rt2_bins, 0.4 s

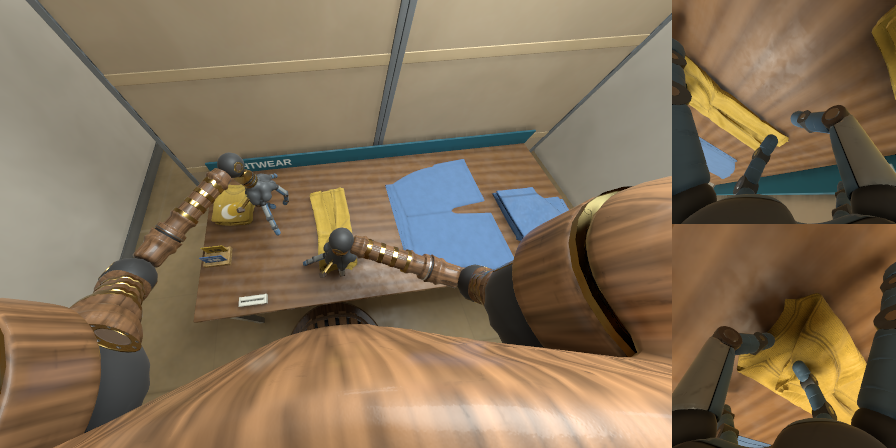R 396 -73 22, 10 -1 -99, 99 0 10, 45, tips 0 -32 178, 146 0 157, 0 33 179, -145 0 159. L 652 156 130, 0 -34 -94, 0 94 -34, 35, tips 0 27 179, 146 0 157, 0 -27 179, -145 0 158. Base. Camera 97 -9 970, 44 -7 -89, -16 -99 0

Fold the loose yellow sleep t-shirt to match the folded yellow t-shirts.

0 130 128 127 128 130 128 237 128 142 122 122 128 133 128 109 118 133 128 132 128 128 128 128 128 128 210 128 128 128 128 128 128 128 128 128 128 128 128 128 128 128
